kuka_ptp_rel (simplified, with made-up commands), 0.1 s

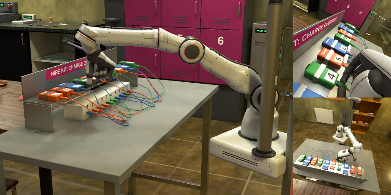R joints -48 51 36 -82 124 72, 648 427 947, 18 6 -98, 37 -93 1, 0, tips 24 52 154, 26 81 156, 9 64 89, -14 62 79, -31 59 72. Torso joints 360. Base. Camera -797 1453 1401, 70 -66 -28, -68 -73 0

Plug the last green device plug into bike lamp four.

PTP_REL {A1 -0.12, A2 1.34, A3 -2.12, A4 -1.35, A5 1.70, A6 -0.32}
